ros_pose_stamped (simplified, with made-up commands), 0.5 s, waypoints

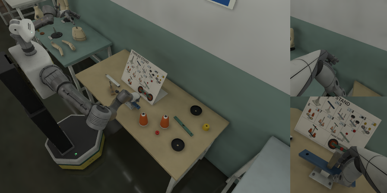R 481 -431 62, 0 14 -99, 100 0 0, 20, tips 15 30 134, 26 66 136, 7 66 136, -11 46 60. L 560 431 396, 51 -57 -64, -74 -67 0, 104, tips 9 10 133, 25 -112 135, 7 -113 135, -11 -113 131. Base. Camera -50 -1149 1192, 43 47 -77, 74 -68 0
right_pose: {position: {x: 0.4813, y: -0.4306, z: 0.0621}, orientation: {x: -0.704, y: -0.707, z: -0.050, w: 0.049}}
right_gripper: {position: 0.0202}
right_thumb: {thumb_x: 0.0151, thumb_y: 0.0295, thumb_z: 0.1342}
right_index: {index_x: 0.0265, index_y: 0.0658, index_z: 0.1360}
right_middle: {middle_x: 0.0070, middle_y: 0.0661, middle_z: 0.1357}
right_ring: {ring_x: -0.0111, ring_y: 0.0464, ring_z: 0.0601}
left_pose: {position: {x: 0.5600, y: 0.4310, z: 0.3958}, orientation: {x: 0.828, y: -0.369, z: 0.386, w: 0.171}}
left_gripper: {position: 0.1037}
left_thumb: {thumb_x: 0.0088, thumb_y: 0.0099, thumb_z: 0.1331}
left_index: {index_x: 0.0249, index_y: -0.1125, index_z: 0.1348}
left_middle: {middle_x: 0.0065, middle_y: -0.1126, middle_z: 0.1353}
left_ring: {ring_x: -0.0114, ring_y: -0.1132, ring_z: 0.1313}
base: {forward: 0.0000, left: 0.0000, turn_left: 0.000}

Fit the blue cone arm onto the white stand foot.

right_pose: {position: {x: 0.4819, y: -0.4305, z: 0.0618}, orientation: {x: -0.704, y: -0.707, z: -0.050, w: 0.049}}
right_gripper: {position: 0.0264}
right_thumb: {thumb_x: 0.0142, thumb_y: 0.0251, thumb_z: 0.1338}
right_index: {index_x: 0.0265, index_y: 0.0704, index_z: 0.1359}
right_middle: {middle_x: 0.0071, middle_y: 0.0707, middle_z: 0.1360}
right_ring: {ring_x: -0.0110, ring_y: 0.0455, ring_z: 0.0607}
left_pose: {position: {x: 0.5598, y: 0.4311, z: 0.3958}, orientation: {x: 0.828, y: -0.369, z: 0.386, w: 0.171}}
left_middle: {middle_x: 0.0065, middle_y: -0.1125, middle_z: 0.1353}
base: {forward: 0.0000, left: -0.0002, turn_left: 0.000}
